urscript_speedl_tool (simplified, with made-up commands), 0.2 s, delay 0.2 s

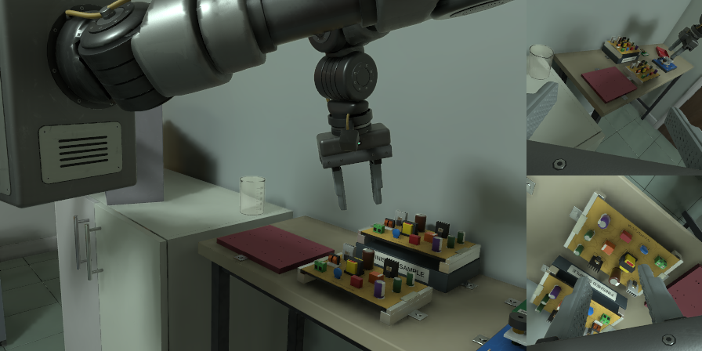R 170 187 719, 21 97 15, -98 21 1, 48. L -428 54 1134, 94 28 -17, -13 -17 -98, 110. Base. Camera 387, 1 21 98, 100 -3 0

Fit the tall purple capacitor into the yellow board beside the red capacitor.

right: speedl(in_tool([0.051, -0.014, -0.077, 0.07, 0.01, -1.05]), a=5)
right: rq_move(143)
left: speedl(in_tool([0.000, 0.000, 0.000, 0.00, 0.00, 0.00]), a=5)
left: rq_move(0)
set_base([0.000, 0.000, 0.00])
